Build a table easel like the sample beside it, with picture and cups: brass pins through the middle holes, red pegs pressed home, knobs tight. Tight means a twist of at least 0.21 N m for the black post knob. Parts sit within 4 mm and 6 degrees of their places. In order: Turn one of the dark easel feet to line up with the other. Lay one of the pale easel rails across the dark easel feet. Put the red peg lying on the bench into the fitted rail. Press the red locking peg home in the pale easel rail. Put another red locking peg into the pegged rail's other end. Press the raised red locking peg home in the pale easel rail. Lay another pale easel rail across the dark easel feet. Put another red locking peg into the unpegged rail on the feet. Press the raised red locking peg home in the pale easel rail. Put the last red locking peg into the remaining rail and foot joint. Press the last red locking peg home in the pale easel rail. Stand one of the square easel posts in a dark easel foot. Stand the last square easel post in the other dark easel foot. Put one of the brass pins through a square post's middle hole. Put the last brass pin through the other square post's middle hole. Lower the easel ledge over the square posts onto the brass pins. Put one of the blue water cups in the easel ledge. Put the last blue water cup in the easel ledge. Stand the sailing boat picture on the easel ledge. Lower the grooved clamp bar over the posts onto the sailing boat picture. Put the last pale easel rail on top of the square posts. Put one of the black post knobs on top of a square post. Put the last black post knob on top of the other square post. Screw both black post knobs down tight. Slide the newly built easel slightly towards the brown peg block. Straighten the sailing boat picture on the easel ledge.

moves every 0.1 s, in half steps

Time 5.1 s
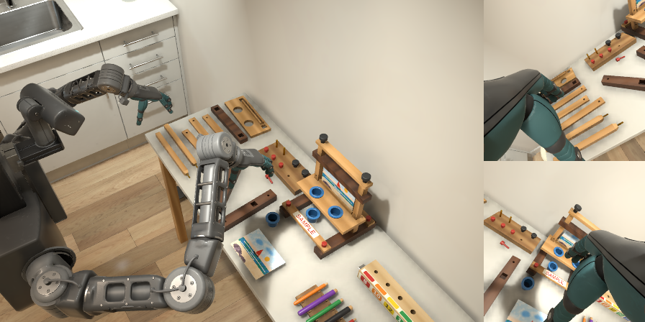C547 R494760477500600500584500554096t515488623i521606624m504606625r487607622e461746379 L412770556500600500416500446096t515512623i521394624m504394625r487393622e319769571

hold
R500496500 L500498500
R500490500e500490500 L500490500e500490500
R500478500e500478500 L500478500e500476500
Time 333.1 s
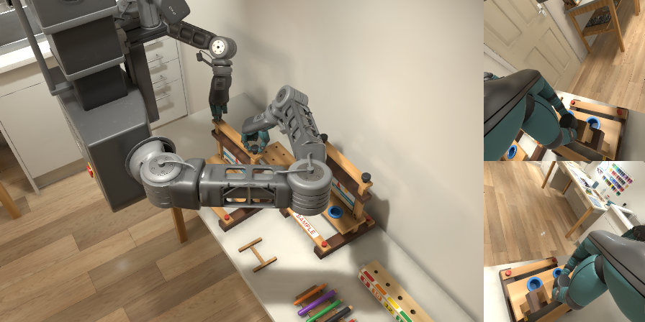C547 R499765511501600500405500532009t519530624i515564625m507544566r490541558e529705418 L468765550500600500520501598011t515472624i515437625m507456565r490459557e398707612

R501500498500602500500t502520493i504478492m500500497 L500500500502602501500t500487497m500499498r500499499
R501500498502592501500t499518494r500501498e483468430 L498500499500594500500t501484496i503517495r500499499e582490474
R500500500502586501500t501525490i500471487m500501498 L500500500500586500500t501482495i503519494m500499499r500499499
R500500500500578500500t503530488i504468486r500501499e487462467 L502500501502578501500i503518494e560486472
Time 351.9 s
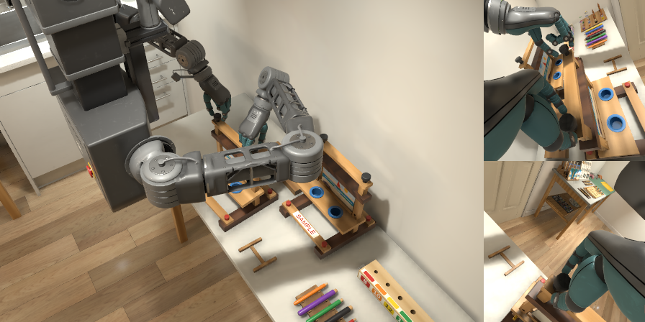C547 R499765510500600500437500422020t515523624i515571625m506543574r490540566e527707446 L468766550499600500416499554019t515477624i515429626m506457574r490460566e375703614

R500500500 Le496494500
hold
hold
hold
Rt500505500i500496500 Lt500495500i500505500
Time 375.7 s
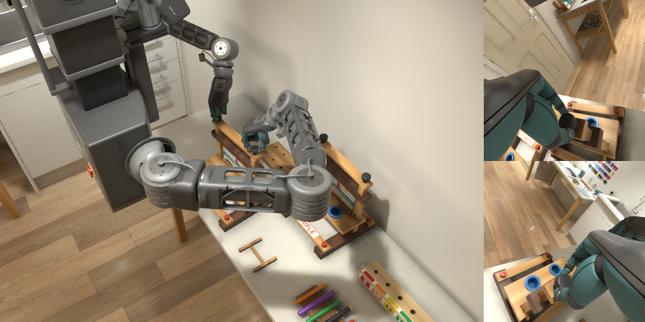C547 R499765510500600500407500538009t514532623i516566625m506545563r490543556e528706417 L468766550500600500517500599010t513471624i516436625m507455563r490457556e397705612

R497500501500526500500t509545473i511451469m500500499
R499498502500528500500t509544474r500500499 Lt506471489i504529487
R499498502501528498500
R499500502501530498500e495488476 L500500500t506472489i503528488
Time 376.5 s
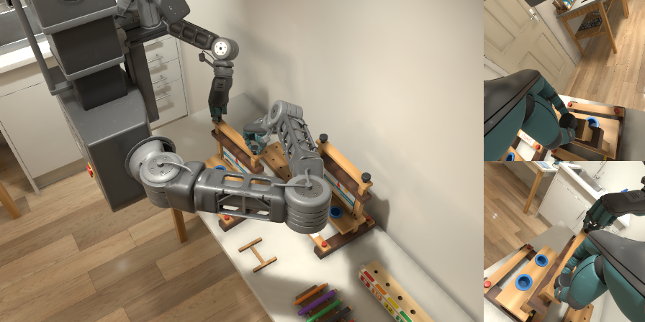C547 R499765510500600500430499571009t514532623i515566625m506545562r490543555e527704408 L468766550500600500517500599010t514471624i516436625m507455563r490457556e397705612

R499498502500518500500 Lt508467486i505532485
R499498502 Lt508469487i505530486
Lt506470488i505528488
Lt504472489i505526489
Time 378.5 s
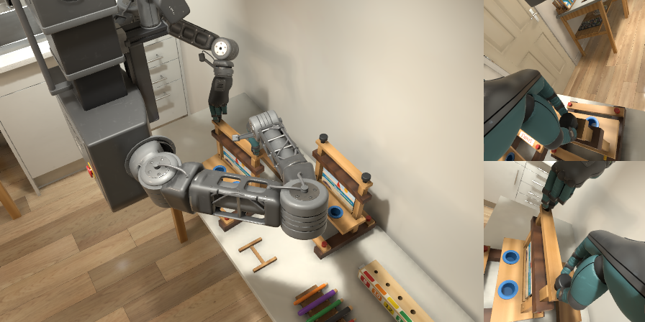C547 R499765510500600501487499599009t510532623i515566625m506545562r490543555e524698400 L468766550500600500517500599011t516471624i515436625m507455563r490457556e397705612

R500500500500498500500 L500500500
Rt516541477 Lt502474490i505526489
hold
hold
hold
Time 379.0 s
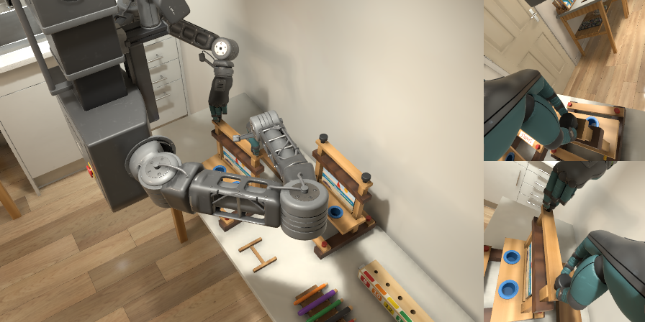C547 R498765510500600501484499599009t511532623i515566625m506545562r490543555e524698400 L468766550500600500517500599011t516471624i515436625m507455563r490457556e398705612

R502498501498488499500 L500500500500512500500
R503498502498474499500t515536482i508460481 L499500502500524500500
R503498502498468499500t514529487i506466486 L500500500500536500500
R500498500500470500500t512525490i505470489 L498500499500544500500
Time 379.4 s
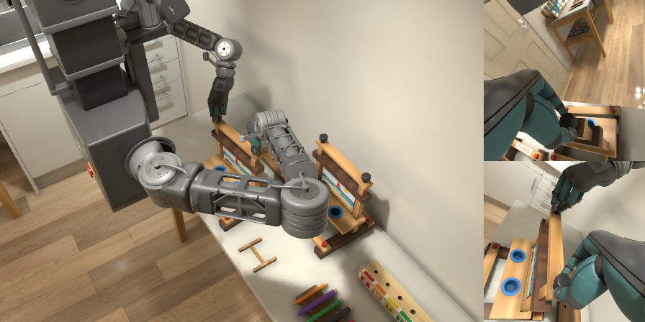C547 R499765510500600500469500595010t516531624i515566625m506545562r490543555e524699402 L468766550500600500532500595011t516471624i515436625m507455563r490457556e401706611

R500498500500482500500t510522492i504475492 L500500500502548501500e544498488
Rt507518494i503480494 L499500502502550501500
Rt503514496i501483495 L500500500500550500500
Rt500511497i500486496 L500500500499546502500e540496486
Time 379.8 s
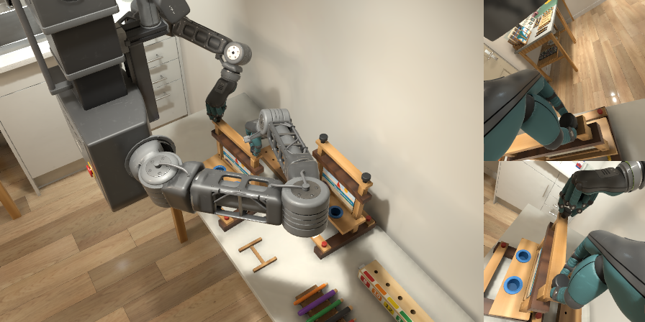C547 R499765511500600501461500592011t519529624i515565626m506545562r490543555e525699402 L468766550500600500563500577011t516471624i515436625m507455563r490457556e410706609

Rt500510498i501488497 L499500502502534501500t501473490
Rt501513497i502486496 L499500502502524501500
Rt502514496i502484495 L499498502500518500500
Rt502513496i502485495 L500498500500516500500
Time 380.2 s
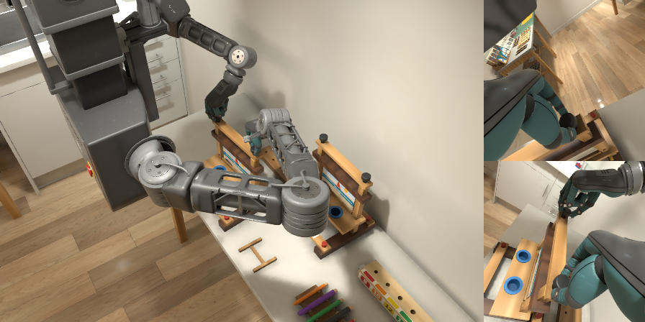C547 R499765511500600500461500592011t518529625i515565626m506545562r490543555e525699402 L468766550500600500578500563011t516471624i515436625m507455563r490457556e415705607

Ri502485496 L500500500500516500500
Ri502484495 L500500500500516500500
Rt502518495i503480494 L500500500500516500500
L500500500500516500500
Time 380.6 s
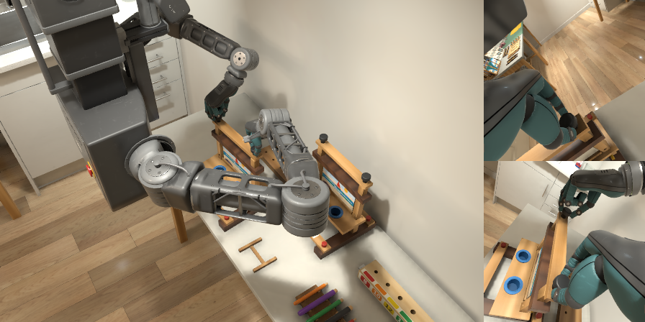C547 R499765511500600501461500592011t517529624i515565626m506545562r490543555e525699402 L468766550500600500585500553011t516471624i515436625m507455563r490457556e418705606

Rt501518494 L499498502500516500500
Rt501516495i503481494 L500500500500516500500
Rt501514496i503483495 L500500500500516500500
Rt501513496i503484495e499500502 L500498500500518500500e513492494
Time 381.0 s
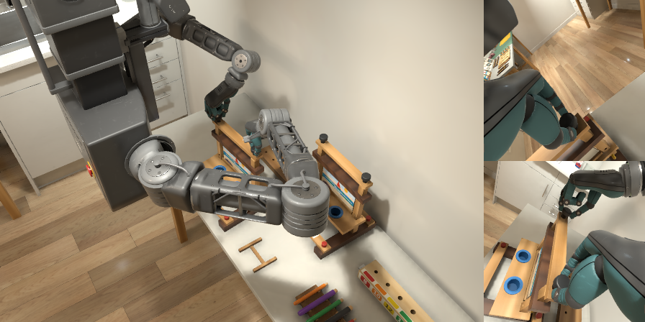C547 R499765511500600501461500592011t517529624i515565626m506545562r490543555e525699402 L468766550500600500590500543011t516471624i515436625m507455563r490457556e420705604

R500500500t500512497i502485496 L500500500500496500500
hold
hold
hold
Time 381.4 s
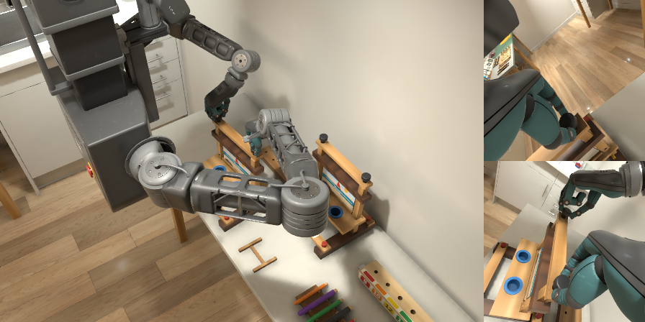C547 R499765511500600501461500592011t516528624i515565626m506545562r490543555e525699402 L468766550500600500589500545011t515471624i515436625m507455563r490457556e419705605

hold
Rt501509498i502489497 Lt500481494i503519493
Rt500503499i500497499 L500500500500498500500t500494499i501506499
R500502500t500499500i500501500 L500500500502496501500t500501500i500499500
Rt500497500i500503500 L500500500502488501500t500503500i500497500
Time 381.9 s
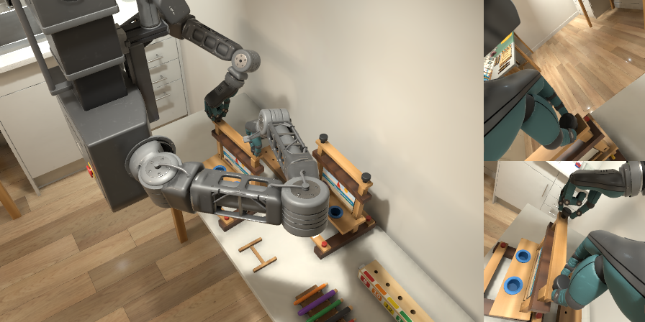C547 R499765511500600501461500592014t516527625i515567626m506545562r490543555e525699402 L468766550499600501588500547013t515473624i515434625m507455563r490457556e419705605

Rt500495500i500506500m500500501r500500501 L500500500500454500500t500505500i500495500m500500501r500500501
R500500500t499494500i500506500m500499505r500498505 L500500500500418500500t500505500i500495500m500501505r500502505
R500500500t499497500i500503500m500498507r500497506 L499500502500398500500t500503500m500500506r500501505e415504534
Rm500499507r500498507 L498500499498394499500i500499500m500500506r500501505
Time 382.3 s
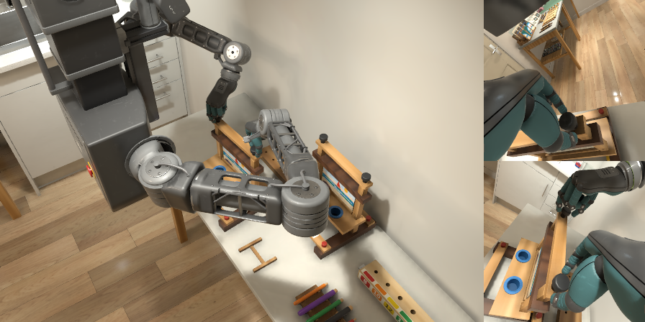C547 R499765510500600501461500592021t516522625i515572626m506543568r490540561e525699402 L468766550499600501547500588020t515478624i515429625m507456568r490459560e409706609

Rt499501500i500499499m500500506r500500505 L499500502498394499500m500500506r500501505
Rm500501504r500500504 L499500502500396500500m500500502r500501505e405492521
Rm500500502 L500500500500396500500m500500502
Ri500499500m500500502 L500500500501402498500m500500502
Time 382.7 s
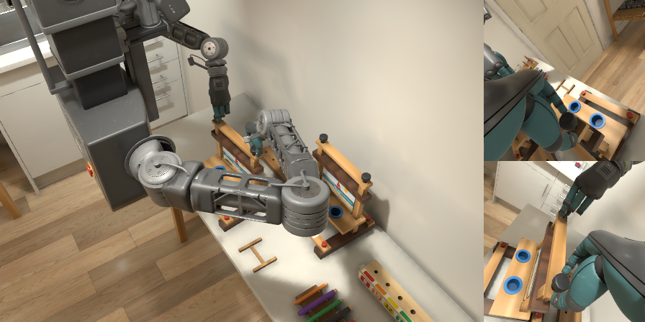C547 R499765510500600501461500592020t515523625i515572625m506543573r490540566e525698402 L468766550499600500473499596020t515478624i515429625m507456572r490460566e389705614

L498498499498438499500
L499498497498476499500t500499500
hold
L500500500
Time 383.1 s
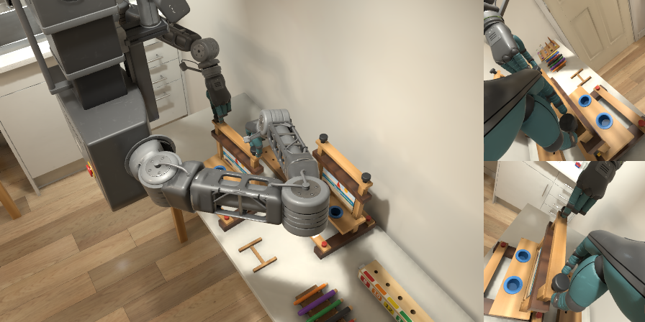C547 R499765510500600500461500592019t515523625i515571625m507543574r490540566e525698402 L468766550499600500455500589020t515477624i515429625m507456574r490460566e382704614

R500500500t500506500i500495500 Lt500495500i500506500
L500500500500502500500t500496500i500505499
Rt500505500i500495500 L500502500t502479495i503521494m500500499r500500498
Rt500500499i500495500 L500502500500502500500t500497500i500504500m500500501r500500501
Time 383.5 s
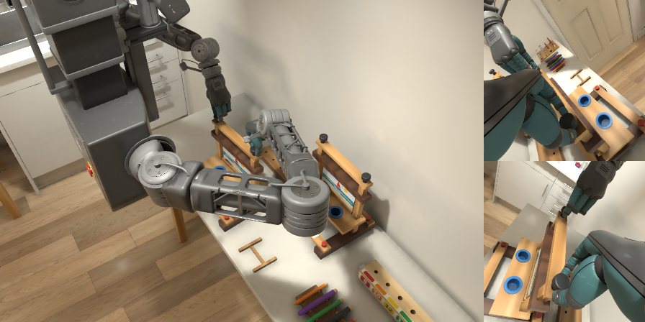C547 R499765510500600500461500592013t515527625i515567626m507543574r490540566e525698402 L468766550500600500456500590011t515472624i516435625m507456573r490460565e382705614

Rt502519494i503482494m500500499r500500499 L500500500500502500500t501490498i501509498m499500500r500501500
Rt504536485i506467485m500500497r500500497 L500500500500504500500t503471489i505528488m500500498r500500498
Rt505542479i507462479 L500502500500508500500t506454475i509543473m500500497
Ri507462479m500500497r500500497 L500500500500516500500t506453472i510544471m500500497r500500497
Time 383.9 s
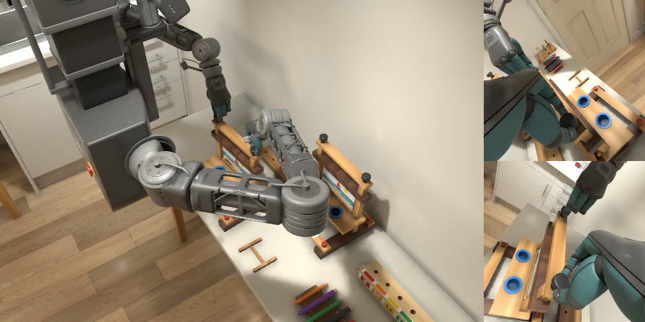C547 R499765510500600500461500592009t515530624i516564625m507543571r490540563e525698402 L468766550500600500460500592009t516470624i515436624m507456571r490460563e383705614

Rt505541479m500500497r500500497 L500500500500524500500t506451471i510546470m500500497r500500497e521498500
Rt505539481i507463480m500500497 L501500498500530500500t506453472m500500497
Rt505538482i507464482m500500497r500500497 L501500498500532500500t505455473i511548469m500500497r500500497
Rt504534485i506469485m500500497 L501500498500532500500m500500497r500499497
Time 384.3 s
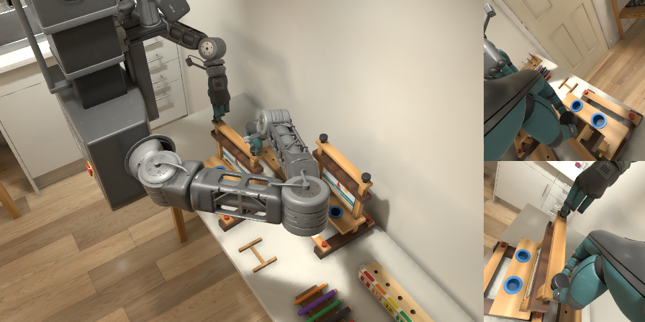C547 R499765510500600500461500592009t515529624i515564625m507543568r490540559e525698402 L468766550500600500480500598008t519468623i515434624m507456567r490460560e387705614

Rt503530488i505472488m500500497r500501497 L501500498500530500500
Rt503526490i504476490m500500497 L499500497500530500500t502456474i511549469m500500497r500499498
Rt503524492i504478492 L499500497500532500500
Rt503523493i504479493m500501498r500501499 L499500497500532500500e533496496
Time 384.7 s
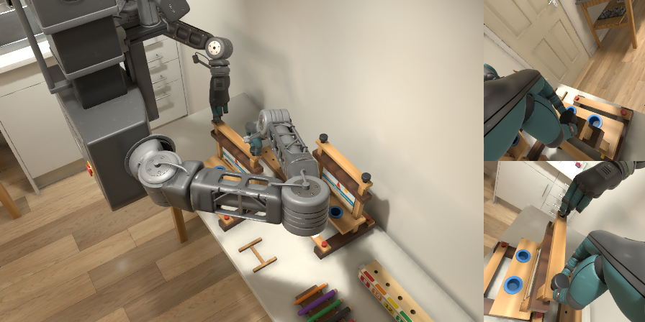C547 R499765510500600500461500592010t515529624i515564625m507543564r490541557e525698402 L468766550500600500502500600007t519467623i515433624m507456564r490459557e392706613

Rt502522493i503480493 L501500498500532500500i511550468m500499498r500499499
Rt502523492m500501499r500501499 L499500497502532501500
Rt502525492i503478492r500501499 L499500497501530503500t499458475i511551468r500499499
Rt503527490i505476490 L499500497499524502500
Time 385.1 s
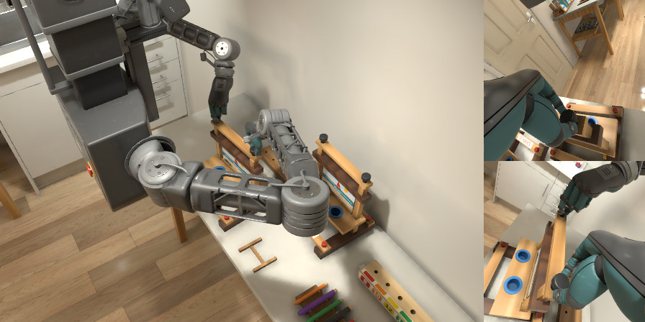C547 R499765510500600500461500592011t515529624i515564625m507545563r490543556e525698402 L468766550499600500522500597007t521466623i515432624m507455563r490457556e398706612

Rt503529489i505474489 L498500499500516500500
L498500499500512500500
Rt502536484i501467484 L500500500502512501500t497460476i511553467
Rt502543478i500461478 L501500498502512501500
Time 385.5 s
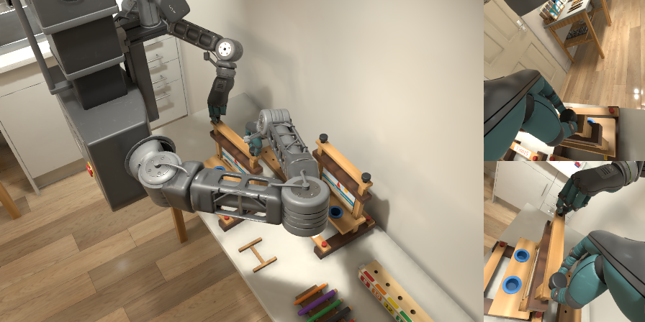C547 R499765510500600500462500592010t517529624i518564625m507545563r490543555e525698402 L468766550499600500531500595007t521464623i515431624m507455563r490457556e401706612

Rt503545476i503459476 L501500498500512500500
Rt505541479i506462479 L498500499500512500500
Rt506537482i506465482 L498500499500510500500
Rt505533486i505469486 L498500499500510500500t496461477i511554466
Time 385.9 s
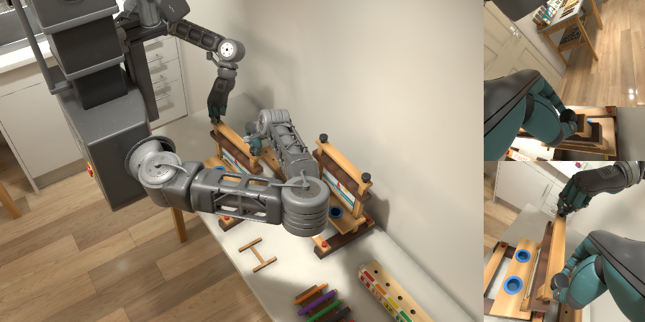C547 R499765510500600500461500592010t515530624i516564625m507545563r490543555e525698402 L468766550499600500537501593007t521464623i515431624m507455563r490457556e403707611

Rt504529489i504473489 L498500499500512500500
Rt504526491i504476491 L498500499502512501500
Rt503524492i502478492 L500500500502512501500t495461476i511554465
Rt501523492 L500500500500512500500e514490496
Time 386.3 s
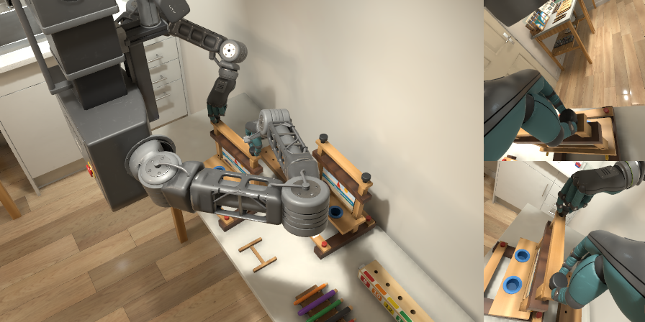C547 R499765510500600500461500592011t517529624i518564625m507545563r490543555e525698402 L468766550499600500544500590007t520464623i515431624m507455563r490457556e405707611

Rt501526490i500476490 L500500500500512500500
Rt503527490 L498500499500512500500t495461477
Ri504475490 L498500499500512500500
L498500499500512500500
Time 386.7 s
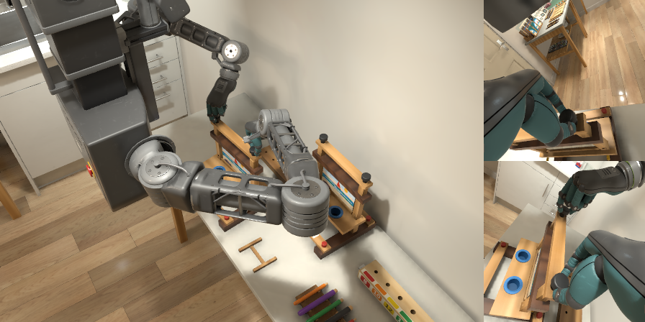C547 R499765510500600500461500592010t516529624i516564625m507545563r490543555e525698402 L468766550499600499551501586006t519464622i515430624m507455563r490457556e407706610

R500500500 L500500500500498500500
hold
L499500502500498500500t495462477i510555464
hold
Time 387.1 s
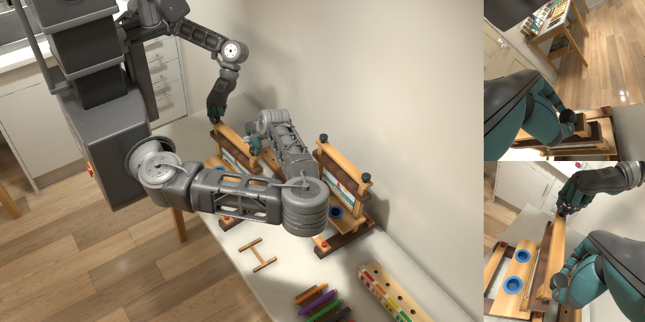C547 R499765510500600500461500592010t516529624i518564625m507545563r490543555e525698402 L468766550499600499549501587006t516464622i515430624m507455563r490457556e406706610

L500500500
Rt502522493i501480493 Lt499470485i508548475
Rt501509498i500492498 Lt498488496i503521495
Rt500499500i500501500 Lt501501500i500499500
Rt501497500i502503500 Lt500501499i500496500
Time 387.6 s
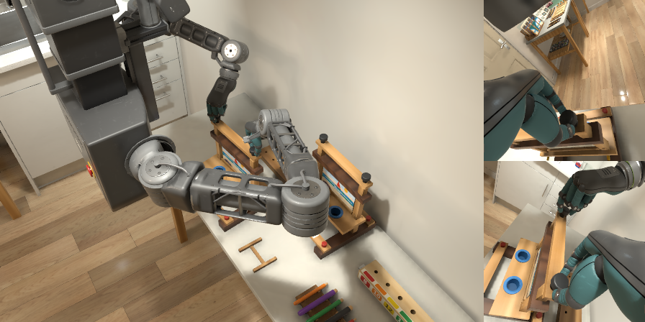C547 R499765510500600501461500592012t516528625i517566626m507545563r490543555e525698402 L468766550500600499549501587009t516466623i514430625m507455563r490457556e406706610

Rt500496500i501504500 Lt500503499i500494500
Rt500493500i500507500m500499505r500498504
Rt499494500i498504500m500498507r500499505 Li500498500
Rt499497500i498502500m500499507r500500507 Lt499508501i500501500m500501505r500502504
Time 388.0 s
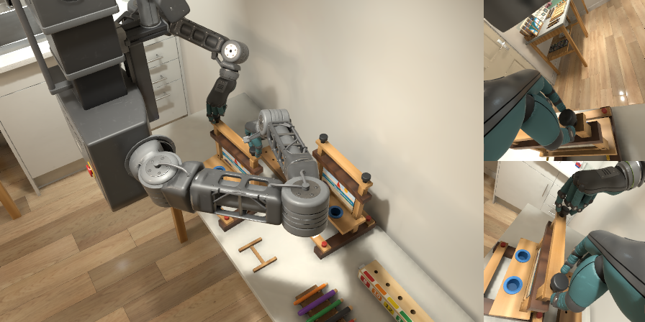C547 R499765510500600500461500592021t516521625i517572626m507543567r490541559e525698402 L468766550499600499549501587014t516469622i514425625m507455563r490457556e406706610

Rm499500506r500499506 L500498500t499509502i500504500m500501506r500503506
R500500500500498500500i499500500r500499505 L500490500m500500506r500502506
Rm500501503 L498482499t500504501i501502500m500500506r500500506
R500502500500496500500 L484480500497498494500m500501505
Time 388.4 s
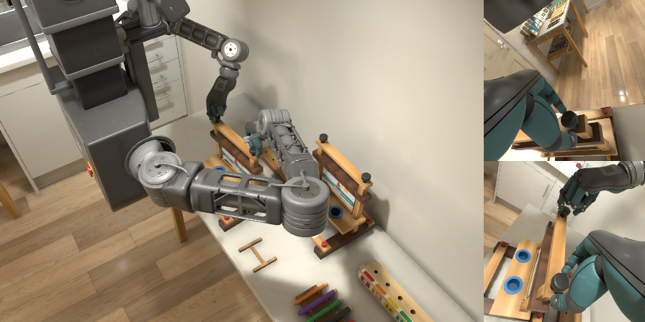C547 R499765510500600500461500592022t515521625i515572626m506543573r490541565e525699402 L468764550500600499550501587021t515478624i515428625m507456570r490460563e406705610

R500502500500494500500 L464486502492494486500m500500502
R499502502500492500500 L442512504488490477500m500500502r500500501
R499502502500490500500 L433544500486486473500
R500504500499490502500 L433568489487482474500e383522506
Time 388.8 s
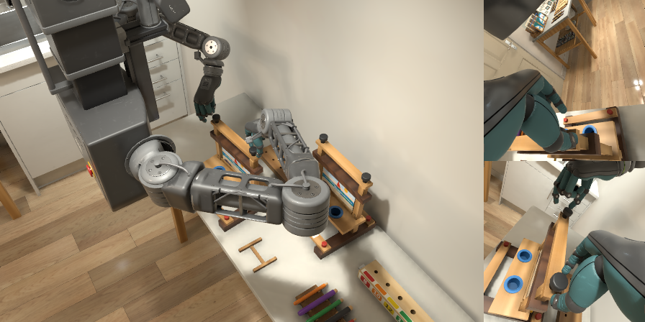C547 R499766511500600501456499590022t515521625i515572625m507544574r490541566e525699403 L458767550515599493543500590021t515478624i515428625m507456574r490460566e387708614

R500504500500490500500 L440582476494480478500
R502502501500490500500 L453588461501478482500
R500502500500490500500 L465590449506478490500
R500502500500492500500 L475590444508478493500
